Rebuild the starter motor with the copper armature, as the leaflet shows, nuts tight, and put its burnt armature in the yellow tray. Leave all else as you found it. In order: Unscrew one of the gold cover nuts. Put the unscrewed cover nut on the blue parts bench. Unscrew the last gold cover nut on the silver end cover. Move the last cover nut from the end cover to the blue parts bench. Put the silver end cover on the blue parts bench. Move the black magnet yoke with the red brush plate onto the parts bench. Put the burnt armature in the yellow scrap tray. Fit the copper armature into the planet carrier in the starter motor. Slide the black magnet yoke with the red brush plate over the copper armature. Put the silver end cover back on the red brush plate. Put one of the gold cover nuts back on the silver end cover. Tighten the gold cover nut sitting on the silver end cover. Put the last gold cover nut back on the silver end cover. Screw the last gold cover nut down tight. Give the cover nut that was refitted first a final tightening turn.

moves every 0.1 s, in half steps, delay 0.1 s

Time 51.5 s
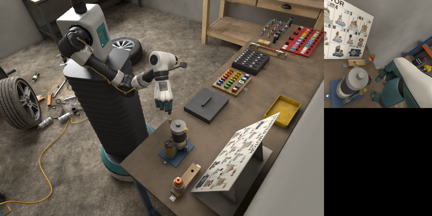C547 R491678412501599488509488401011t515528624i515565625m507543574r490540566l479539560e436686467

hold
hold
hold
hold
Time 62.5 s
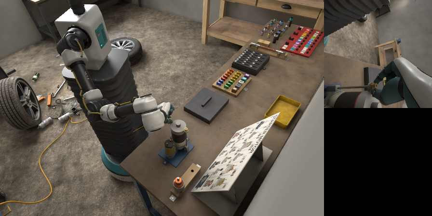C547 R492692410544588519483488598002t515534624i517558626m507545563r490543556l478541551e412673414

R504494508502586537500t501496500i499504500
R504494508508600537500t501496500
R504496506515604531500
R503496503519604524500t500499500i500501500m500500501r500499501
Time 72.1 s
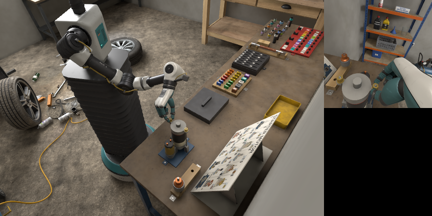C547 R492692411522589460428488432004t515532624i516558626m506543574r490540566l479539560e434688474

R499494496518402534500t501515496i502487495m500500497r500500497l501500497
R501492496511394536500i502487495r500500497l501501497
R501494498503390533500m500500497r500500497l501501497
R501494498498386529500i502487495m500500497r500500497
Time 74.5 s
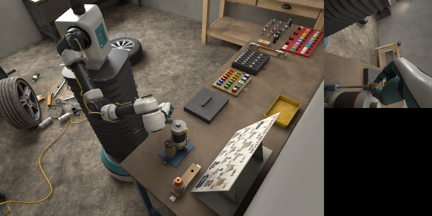C547 R492692410546586523475487596001t515535624i516558625m506545563r490542556l478541551e413672414

R499494504497514508500t499511497i502488496m500500499r500501499
R501494504497532516500t500505498i501494498
R502494507499562527500t500499500i500501500m500500501r500499500
R504494508502588537500t501497500i500503500m500500501r500499501
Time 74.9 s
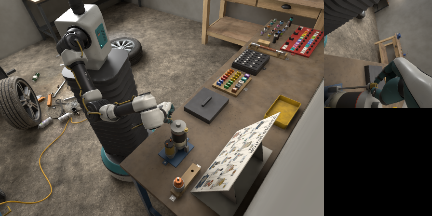C547 R492692410542590514492488599002t515535624i516558625m506545563r490543556l478541551e411673414

R504494506508600537500t501497500i500503500
R505496504514604532500
R503496503519604524500i499501500
R501496504519602517500
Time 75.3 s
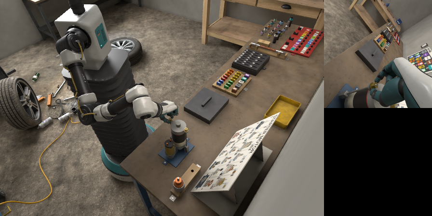C547 R492692410521598498563488577007t516531624i516562625m506545564r490542557l478541551e402678415

R501496504518602510500t500499500m500498503r500499504l501498502
R501496504515604505500i500501500m500500504l501498505
R501498504512602502500m500499507l501498505
R501498504506594500500i500501500m500500505r500500505
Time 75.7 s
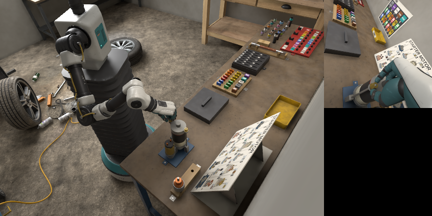C547 R492692410513599499599488511008t515531624i515563625m506544567r490541560l479539554e396686421

R501498504504588499500m500501504
R501498504504588499500m500500502r500500504l500500502
R499500504504588501500t500499501m500500502
R499500504504590499500m500500502l500500502
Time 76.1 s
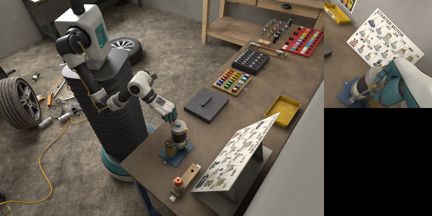C547 R492692410512599495584487448008t515531624i515564625m506544572r491541565l479539557e407697444

R498500506506600494500m500500502
R498500506508608488500l500500501
R497500508506612483500l500500501
R497500508502612475500
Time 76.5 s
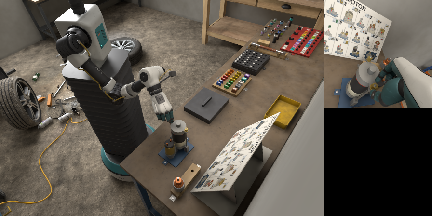C547 R492692410515599491526488404009t515530625i515564625m506544574r490541566l479539559e420697465

R499500510496612469500
R498500512490608467500
R500500513480602466500
R501500511474592470500
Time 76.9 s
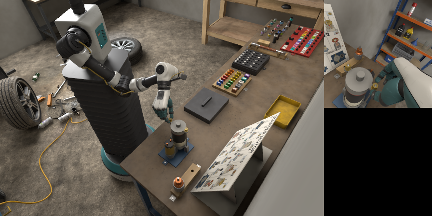C547 R492692411523593471446488417009t515530625i515564625m506544574r490541566l479539559e430691473

R499498508481560481500
R498496506493524491500
R497498503
hold
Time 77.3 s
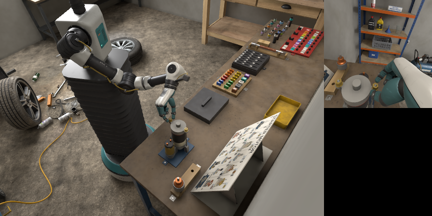C547 R492692411520586453419488443009t515530625i515564625m506544574r490541566l479539559e435687474

Rt499506499i500495500
hold
R499496502500498500500t500506500i501495500
R499496502502496501500t500499500i500495500
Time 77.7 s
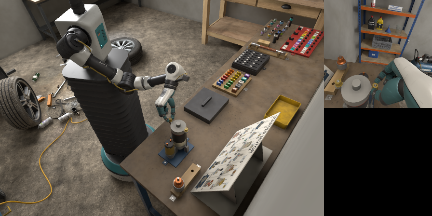C547 R492692411520586454419488442003t515533625i516560626m506544574r490541566l479539559e435687474

R497498501502496501500t500501499i500498499
R498498499503492503500t501507497i501493497m500500499r500500499l500500499
R498496499504484506500t502514496i502489496m500500497r500500497l501500497
R499494497512456515500t502515495i502487495
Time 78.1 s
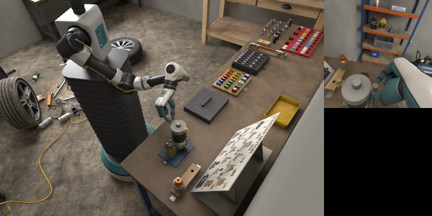C547 R492692411521588457423488438002t515533624i516558625m506544574r490541565l479539559e435687474

R498494495521424526500m500500497r500500497l501501497
R498494493521402532500m500500497r499500497l501501497
R500494494515392535500t501513496m500500497
R501494498505390534500i502488496m500500497r500500497l500500498
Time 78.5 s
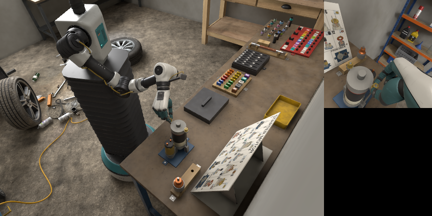C547 R492692411521596481471488405001t515534624i516557625m507544570r490541561l479540555e429692472

R503494499496388530500
R502496501492388523500t501514496m500500497r500501497l500500498
R499496502490392516500
R499496502492398510500m500500497l500501499
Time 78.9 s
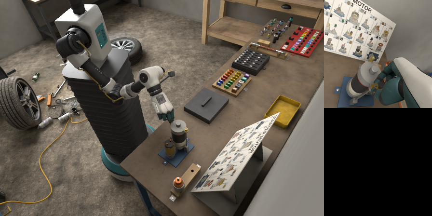C547 R492692410511599493551488415002t515534624i516557625m507544566r490541558l479540553e420697464

R499496502494406504500
R497496501497412503500t500514495m500501497r500501499l500501499
R497496501497412501500
R499496502496410501500
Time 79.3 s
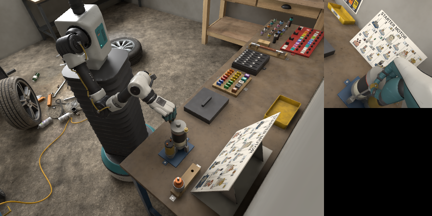C547 R492692410511599496594488468002t516535624i516557625m507545563r490542557l478541551e406697442

R497496501494410500500
R497496501492404499500
R497496501489398496500
R497496501484396490500
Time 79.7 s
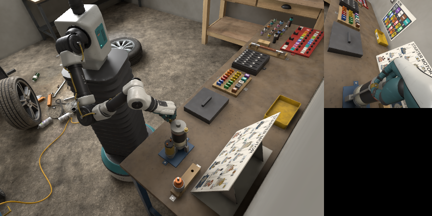C547 R492692411513599498593488536001t515535624i516558625m507545562r490542556l478541551e396685420

R496496501482396483500
R494498500483398475500
R494498500485394469500
R492498497490396463500t500512496i502486495r499501499l500501500
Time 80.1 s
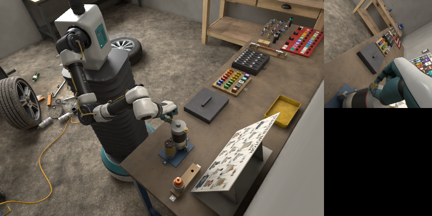C547 R492692411528596501541487590001t515535624i516558625m507545562r490542556l478541551e402677414

R493498495496398456500
R495498496501424466500
R496496499501464484500
R497496501499492496500
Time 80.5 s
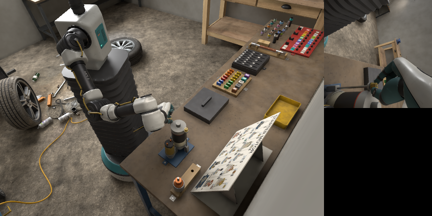C547 R492692410545586523477487596001t515535624i516558625m507545562r490543556l478542551e412672414

R497496503
hold
Ri502487495
R499496504499508504500t500506498i501494498
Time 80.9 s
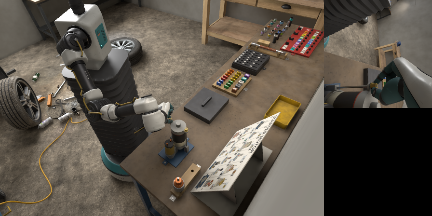C547 R492692410546586523476487596001t515535624i516558625m507545562r489543556l478542551e413672414

R499494504498522512500t500499500i500501500
R500494506498548523500t500498500i500502500
R504494508501578534500t500496500i499504500
R504494508506596538500
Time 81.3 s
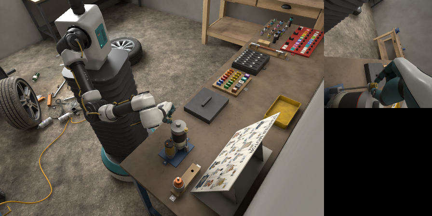C547 R492692410539591511503487599004t514533624i516560626m507545562r489543556l478542551e410673414

R504494506512602534500t500499500
R504496506516604527500i500501500m500500501r500500501l500500501
R503496503519604519500t501499501m500499505r500498504l501498503
R501496503519602513500m500499504r500499503l501497504
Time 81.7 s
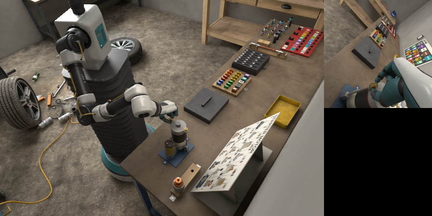C547 R492692410519598498571488569008t515531624i515563626m507545563r490543557l478542552e400679415

R501498504516604508500m500499507r500498506l500499504
R501498504513604505500m500500504l500500503
R501496504510596501500m499501504r500500504l500500503
R501498504504590499500m499500502r500500502
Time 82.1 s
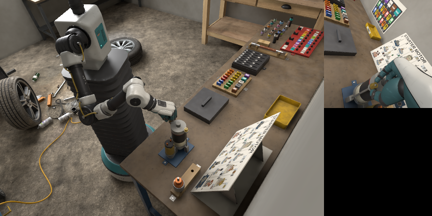C547 R492692410512599498599488500009t515530625i515564626m507544570r490540563l478540556e396688423

R501500504502588501500m500500502r500500502l501500502
R501498504504590499500m500500502r500500502
R498500506504590499500m500500502l501500501
R498500506506596496500
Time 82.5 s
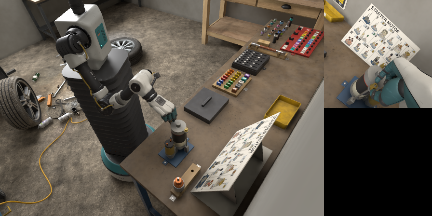C547 R492691410512599495579487440009t515530625i515564626m506544572r490540565l479540559e409698448

R498500506507606492500m500500501l500499501
R498500506507612486500m500500501
R497500508506614477500
R497500509500612470500
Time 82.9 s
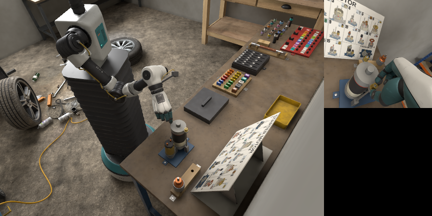C547 R492692410517598488502488401009t515530625i515564626m506544574r490540566l478539560e425695469

R499500510492610468500
R498500512482606466500
R500500513473600467500
R501500511477576475500
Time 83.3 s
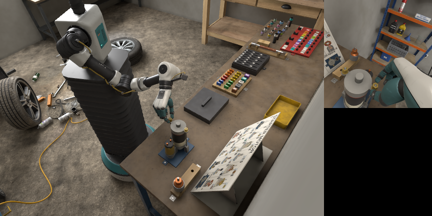C547 R492692411522591466436487424009t515530625i515564626m506544574r490540566l478539560e431690473

R500498506487538487500
R497496501
hold
hold
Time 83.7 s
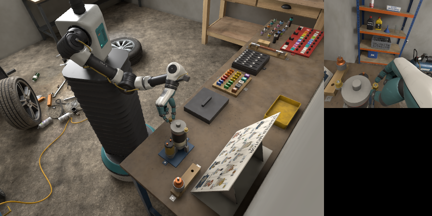C547 R492692411519586453418487444009t515530625i515564626m506544574r490540566l478539560e435687474

Rt500506500i501494500
R499496504500498500500
R499496504502496501500t500506500i501494500
R497498501502494501500t499500499i500494500
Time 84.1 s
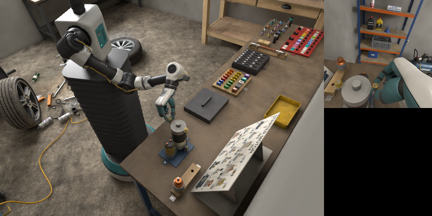C547 R492692411520586453419488443003t515533625i516559626m506544574r490540566l478539560e435687474

R497496501504490501500t500506498i500495498
R497496501507482505500t500512496i501490496m500500498r500500498l501501498
R499496497514452515500t501517495i502486494m500500497r500500497
R498494495520420528500m500500497l501501497
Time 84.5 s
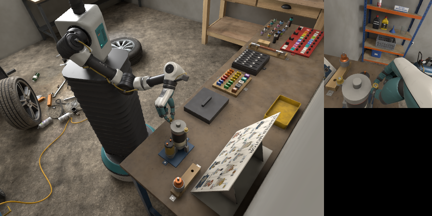C547 R492692411522589460426488434001t516534625i516558626m506544573r490541565l479539559e434688474

R498492495520400534500i503485494m500500497r500500497
R500494494513394536500m500500497r500500497l501500498
R501494496503390533500m500500497l500500498
R501494498497386528500i502486495m500500497r500500497l500500498
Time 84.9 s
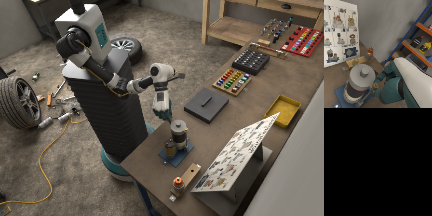C547 R492692411518598487492488401001t516535625i517557625m506544569r490540561l479540556e427693471

R500494500492386523500
R500494500490390516500m500500497r500501497l500501498
R499496502492400510500
R497496501494408504500m500500497r500501498l500501498
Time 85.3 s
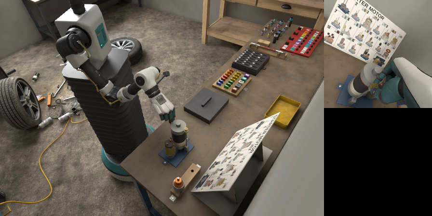C547 R492692410511599493568488428001t516535625i516557626m506544566r490541558l478541553e417698459

R497496501496412501500
R497496501496414501500
R497496501497414501500t499515495i502485494m500501499r500501499l500501499
R499496502496412501500
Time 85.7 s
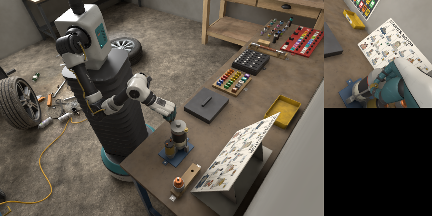C547 R492692411512599496598488484001t516535625i516558626m506544564r490541557l478541552e402695435

R497496501492406499500
R497496501487398495500
R497496501485396488500
R496496501482398483500
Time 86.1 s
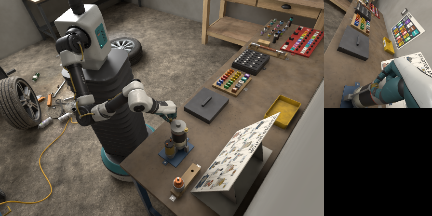C547 R492692411515599498584488553001t515535625i516558626m507545563r490542556l478542551e397683417

R494496500483398477500
R494496500485396471500
R494496498490420473500
R497496501497460484500
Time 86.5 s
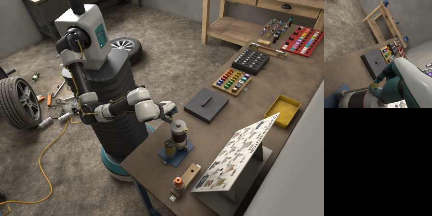C547 R492692411533594504524487596001t515535625i516558626m507545563r490542556l478542551e404676414

R497496501499490496500
hold
hold
R501494504501516504500t500507498i501492498
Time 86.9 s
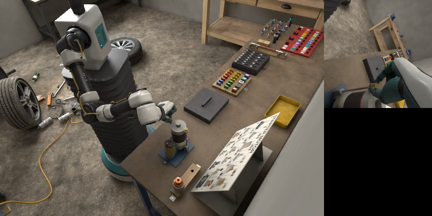C547 R492692411536593507514487598001t515535625i516558626m507545563r490542556l478542551e407675414

R501494504502534511500t500501500i500501500
R501494504505564517500t500498500i500502500
R502496505508590520500t500496500i499504500
R502496505511602517500t500495499i499504499m500500502r500499502l500499501
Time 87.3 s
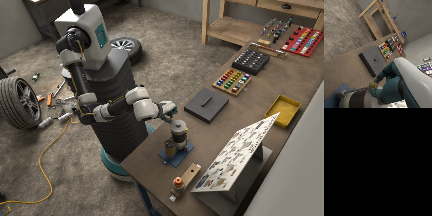C547 R492692410528596499547488587004t514534625i516561626m507545563r490542556l478542551e402677414

R502496505513604511500i499504499m500498506r500499504l501498505
R502498505511600506500i500502500m500499504l500499503
R502498505508596503500m500498505r500499506l501498504
R502498505504590501500i500499500m500498504l501498503
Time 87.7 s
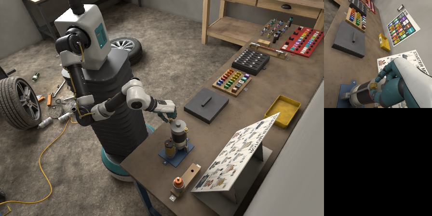C547 R492691410516598491594488531010t514529624i515565625m507544568r490541560l478540555e395685419

R502498505502586501500r500499505l501499503
R502498505499580502500t501500501m500500502r500500502
R501498504497578503500m500501502r500500502l500500502
R501500504496580505500
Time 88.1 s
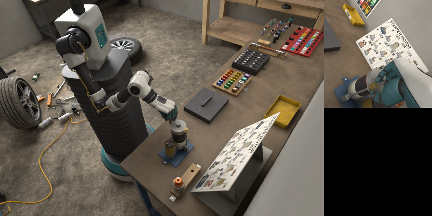C547 R492691410509598485595487471009t515529624i515564625m507542572r490540565l479539558e406696442

R501500504497584503500
R502498505499594502500m499501502
R502498505502602501500
R502498505504606495500
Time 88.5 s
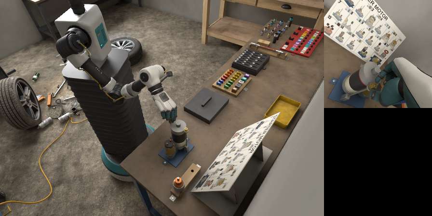C547 R492691410497599483558488419009t515529625i515564625m506543574r490540566l479539559e421696464

R501498503504606489500
R499498502501606484500
R497496503499590485500
R499496504497550490500
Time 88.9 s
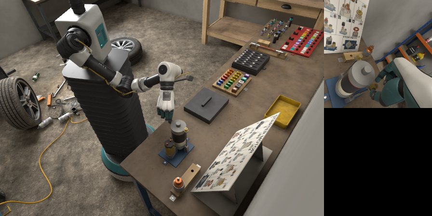C547 R492692410496599489484488402009t515529625i515564625m506543574r490540566l479539559e434688468

R499496504
hold
hold
R499498504502498501500t500506499i501495500
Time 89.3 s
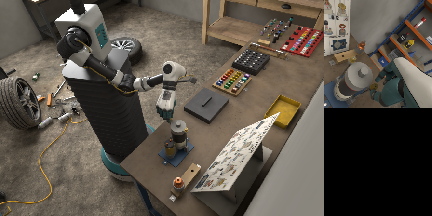C547 R492691411497599488470488405009t515529625i515564625m506543574r490540566l479539559e437685468

hold
R499496502500496500500i500495500
R499496502500494500500t500499500i500495500
R497496503500490500500i500495500
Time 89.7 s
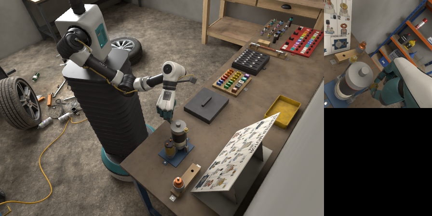C547 R492692411497599489473488404003t515533624i516559626m506544574r490540566l479539559e436685468

R497496503500480500500t500503499i500497499
R497498503500446500500t500509498i501492497m500500498r500500498l500501499
R497498503501410498500t501514496i502488495m501500497r500500497l501500497
R495496502499394497500i502487495l501501497
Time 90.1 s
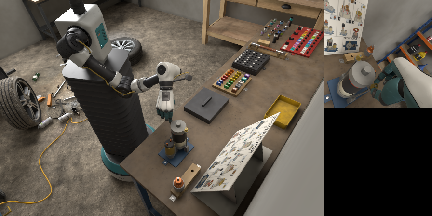C547 R492692411500599489501489401002t515534624i516558626m506544573r490540565l479539559e433689468

R496496501498394499500t501513496i503485495m500500497r500500497
R497496501498400499500m500500497r500500497l501500498
R497496501500410500500m500500497r500500497l500500498
R497496501500416500500m500500497r500500497l500500498
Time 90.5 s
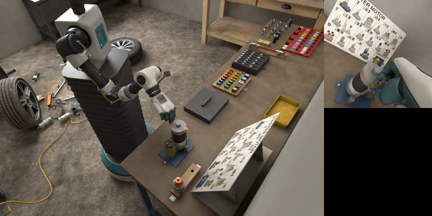C547 R492692410508599491568488428001t516535624i517557626m506544570r491540562l479539555e418697460

R497496501500418500500
R497496501501418498500i501486494m500500497r500500497l500501498
R497496501503420499500
R497496501502424501500t501513496m500500497r499501498l500501498
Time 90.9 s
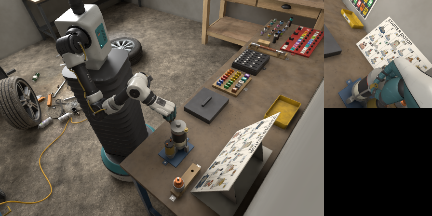C547 R492692410512599497597487480001t516535624i516558626m506544566r491540558l479540553e403695436

R497494501502436501500
R497492501503454499500
R497490501502474501500m500501498r500501499l500501499
R498490499
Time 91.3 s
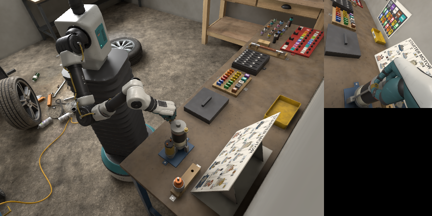C547 R492691411512599503597487521001t514535624i516558625m507544564r490541557l478541552e395685420

hold
Rt503513496r500502499
R499496502
hold
